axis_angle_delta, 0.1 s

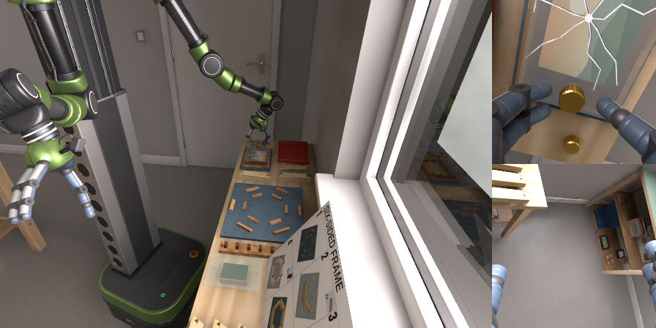R 347 -473 362, 53 -50 -68, 8 -77 63, 126, tips 0 -75 146, 12 74 147, -12 74 147. L 383 480 57, 0 0 -100, -88 -48 0, 42, tips 0 30 145, 12 -29 147, -12 -29 146. Base. Camera 835 -691 722, -34 77 -53, 91 41 0

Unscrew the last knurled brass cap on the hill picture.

right position: 0.0 0.0 0.0; index: 0.0 0.0 0.0; middle: 0.0 0.0 0.0
left position: 0.0 0.0 0.0; rotation: 0.38 -0.32 0.87 0.1; gripper: 4.2; thumb: 0.0 0.0 0.0; index: 0.0 0.0 0.0; middle: 0.0 0.0 0.0
base: 0.0 0.0 0.0
